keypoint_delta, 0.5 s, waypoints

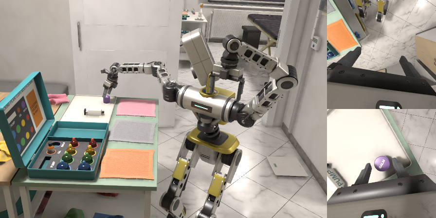R -344 891 2045, -32 94 11, 34 0 94, 60. L 277 514 1236, 0 100 0, 82 0 -57, 110. Base. Camera 955, 2 43 90, 100 -5 0

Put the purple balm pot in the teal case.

R500521500500500501500500501 L500500500 B500500500
